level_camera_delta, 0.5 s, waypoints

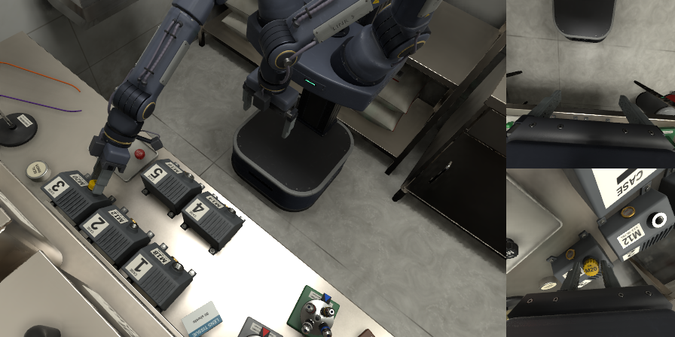R -305 766 374, -45 71 -54, 42 -37 -83, 38. L 88 676 520, 0 100 0, 77 0 -64, 110. Camera 840, 7 87 49, 100 -8 0

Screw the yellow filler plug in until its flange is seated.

R499500501561403575500 L500500500500500500500
